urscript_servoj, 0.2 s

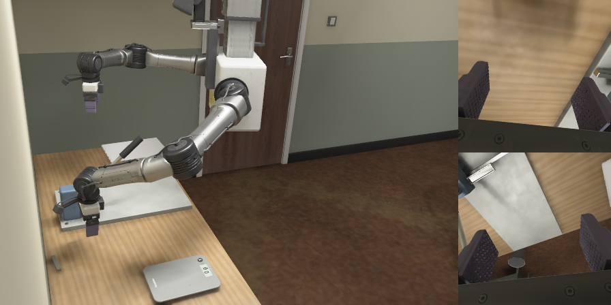R joints 93 11 -84 77 92 -97 66, 573 3 1228, 0 0 -100, 0 -100 0, 94. L joints 70 60 -92 79 87 -64 38, 549 444 967, 7 -10 -99, 32 -94 11, 94. Torso joints 476. Base. Camera 324 1768 1877, -16 -89 -43, -99 14 7
servoj([1.6315, 0.2002, -1.4699, 1.3437, 1.6031, -1.6951, 1.1484]) # right
rq_move(0) # right
servoj([1.2221, 1.0398, -1.6086, 1.3864, 1.5250, -1.1089, 0.6708]) # left
rq_move(0) # left
set_torso([0.476])
set_base([0.000, 0.000, 0.0000])

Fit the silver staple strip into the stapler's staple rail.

servoj([1.6337, 0.1999, -1.4684, 1.3431, 1.6049, -1.6967, 1.1484]) # right
servoj([1.2928, 0.9694, -1.8084, 1.2649, 1.5396, -0.9410, 0.7110]) # left
set_torso([0.474])
set_base([0.000, 0.000, 0.0001])
